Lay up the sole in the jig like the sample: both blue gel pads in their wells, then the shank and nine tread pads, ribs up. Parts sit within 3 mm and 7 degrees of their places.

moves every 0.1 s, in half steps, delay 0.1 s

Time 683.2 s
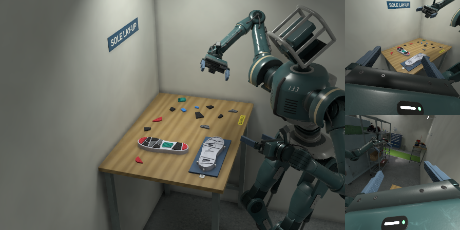C529 R541683683494509401408460502110e601649779 L567704581440507580578531555110e657745555

R528512479506468505500e453520510
R529516480508464506500e447526510
R530520486510462506500e444530511
R529524490512462507500e441538511
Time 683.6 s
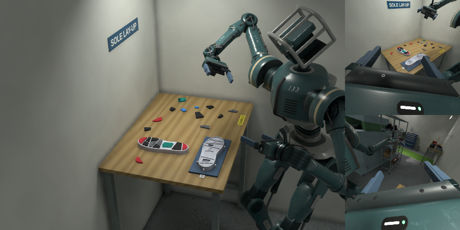C529 R547686679517515403412457478110e591653781 L567704581440507580578531555110e657745555

R522528495512462510500e439544511
R514532502515464513500e437554510
R502536510517470514500e441564511
R490540515516476516500e445570509
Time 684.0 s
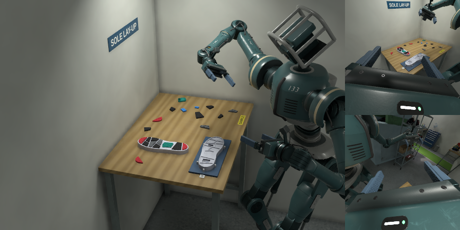C529 R551692678540526412426454452110e578663783 L567704581440507580578531555110e657745555

R475544521517482517500e451578509
R457548527519490518500e458584507
R439552532520500520500e466590506
R424556538521512518500e475590502
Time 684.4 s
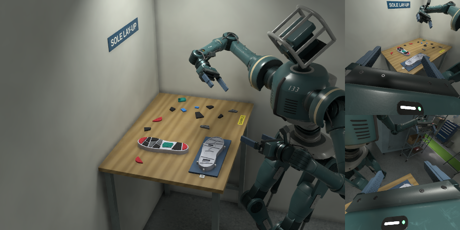C529 R544701683545542421437452439110e568679785 L567704581440507580578531555110e657745555

R413560547523522514500e486594504
R406566559524532509500e497594503
R400570573523542506500e507592501
R401574587523550501500e518592500
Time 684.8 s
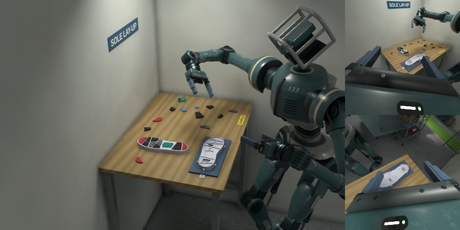C529 R525714694526558423430456443110e564699785 L567704581440507580578531555110e657745554

R407580602524556496500
R418586617525560489500
R433588629523562485500
R451590636524564481500e545568496
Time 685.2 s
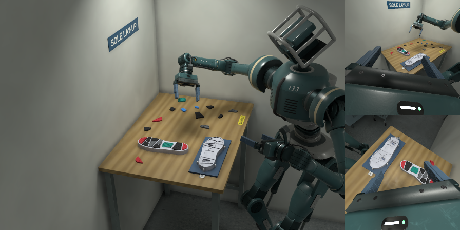C529 R506730716498569428410467471110e570717785 L567704581440507580578531555110e657745555

R471590640522562480500e546560494
R489588637521560478500e546550494
R507584631519556477500e548542496
R519574618516550477500e542534496
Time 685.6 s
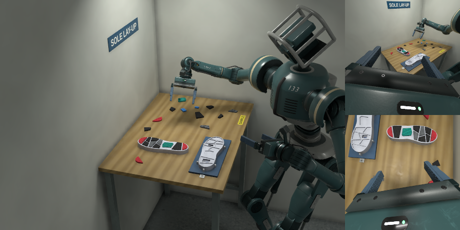C529 R501749746481580444402484511110e580730784 L567704581440507580578531555110e657745555

R528564604514544477500e538526495
R529552587514538480500e532520496
R529542568511530483500e527514496
R523530551507522488500e520510498
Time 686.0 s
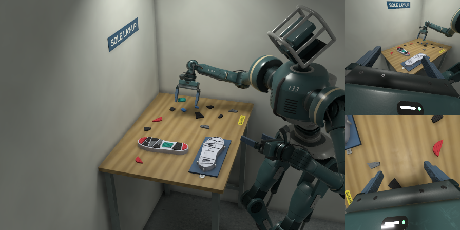C529 R507763767479588458409497541110e589737783 L567704581440507580578531555110e657745555

R516518531505512494500e511506499
R507508514503506497500
hold
hold
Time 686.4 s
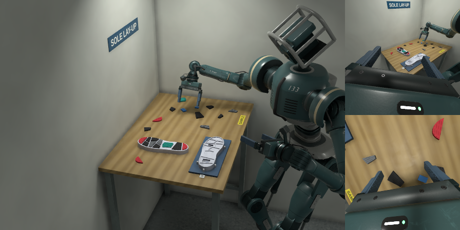C529 R510766773479590462413500549110e592738783 L567704581440507580578531555110e657745555

hold
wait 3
R508506515503496500460
R517514533504492498460
R527520549505490497460
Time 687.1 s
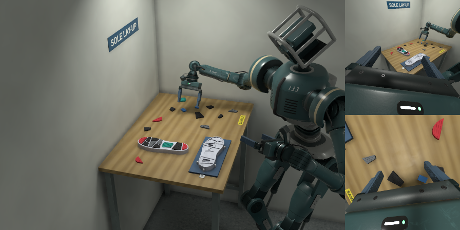C529 R510766774480591463412500547108e592738783 L567704581440507580578531555110e657745555

R534524559505488497460
R537530565508488496460
R534532565508488496460
R529530558508488496463
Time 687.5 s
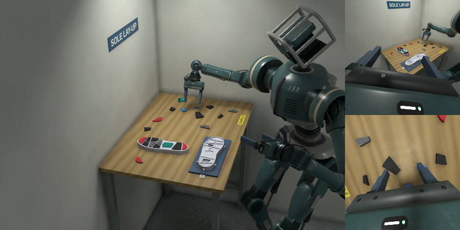C529 R516772786485593466408500540072e595736785 L567704581440507580578531555110e657745555

R525530547505490497500
R519528534504494498500
R512526523503496500500
R507516511
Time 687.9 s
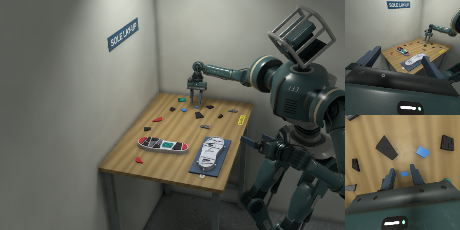C529 R521778796489594469406500534036e597735786 L567704581440507580578531555110e657745555

hold
hold
hold
R499512502
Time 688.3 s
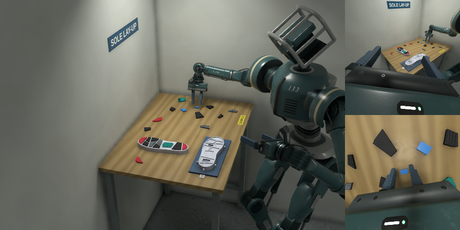C529 R522780798489595469406500533035e597735786 L567704581440507580578531555110e657745555

R499524502502500501500
R500528500
R500524500
R500514500
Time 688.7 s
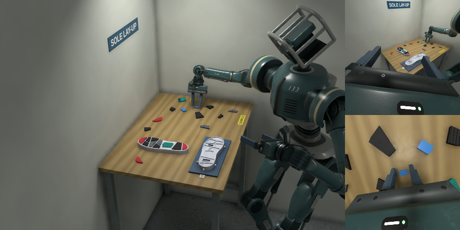C529 R522784798489595470405499533035e598736785 L567704581440507580578531555110e657745555

hold
hold
R500500500500500500486
hold
hold
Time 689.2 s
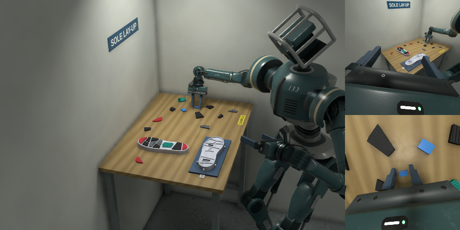C529 R522786798489595470406499533030e597736785 L567704581440507580578531555110e657745555

hold
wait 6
R500494500
R500484500
R500474500
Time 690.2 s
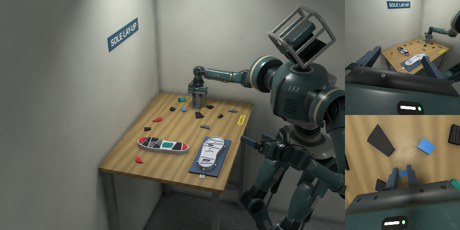C529 R522785798489595470406499533024e597736785 L567704581440507580578531555110e657745555

R500472500
R500480500e498500499
R498490499
hold
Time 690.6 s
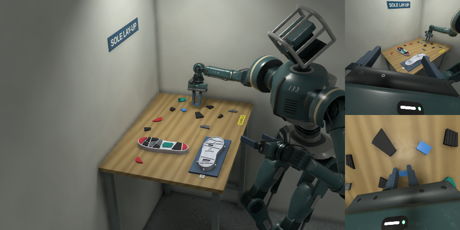C529 R522780798488595470406499533024e597735786 L567704581440507580578531555110e657745555

hold
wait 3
R500500503
hold
hold
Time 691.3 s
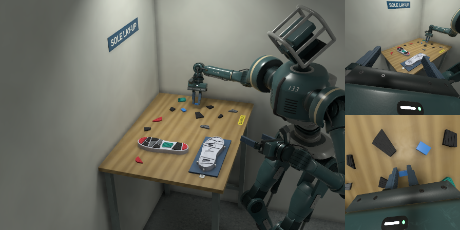C529 R522780798489595470406499533024e597735785 L567704581440507580578531555110e657745555

hold
R502492478
R505486457
R507484433
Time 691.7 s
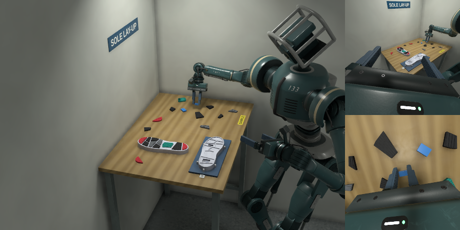C529 R522779795488595470406499533024e598736785 L567704582440507580578531555110e657745555

R508486416
R508488403e524512494
R511490397500498500500e523500501
R512490395
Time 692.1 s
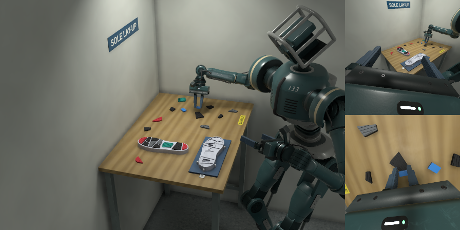C529 R524776777488595471406499533024e603739784 L567704581440507580578531555110e657745555

R511490394
R509492393498500499500
R509494396
R511494394
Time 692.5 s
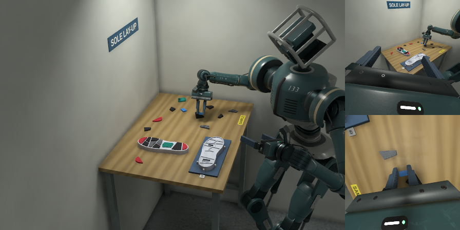C529 R527774755489595471405499532024e605740783 L567704581440507580578531555110e657745555

R509494396
R509494396498498499500
R509496396
R509496396e452506491
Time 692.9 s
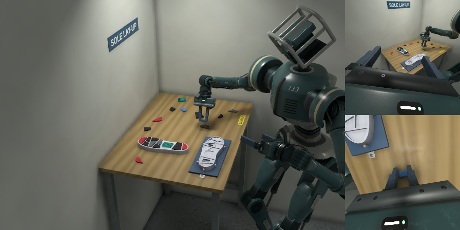C529 R529773733490595470405500532024e600741782 L567704581440507580578531555110e657745555

R509496396e445506488
R509498396e435504484
R509500396e427506478
R508500397500498500500e425514465
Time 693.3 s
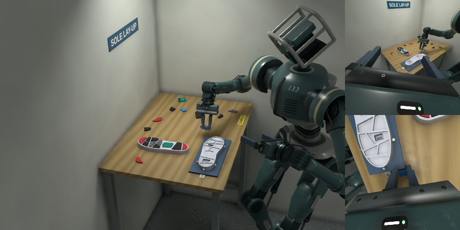C529 R532773710490595470405500531024e588742780 L567704581440507580578531555110e657745555

R508500403e429524454
R508502413e441530446
R506504424499500502500e455534444
R505508441e471528450
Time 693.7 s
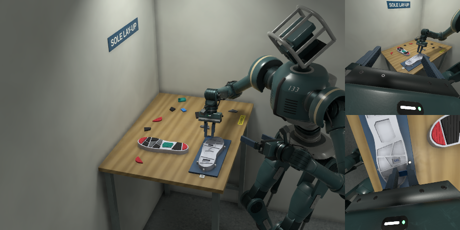C529 R534773691490595470405500530024e574746771 L567704581440507580578531555110e657745555

R503510459500500500500
R501506477
hold
hold
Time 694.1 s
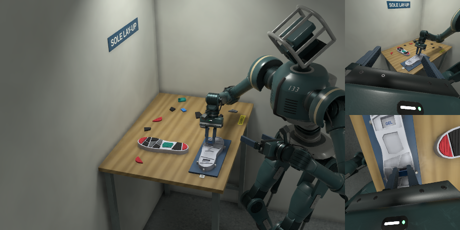C529 R535774683490595470405500531024e569751763 L567704581440507580578531555110e657745555

hold
R501508498497500500500
R503516497
R503518497497500500500
R501516498
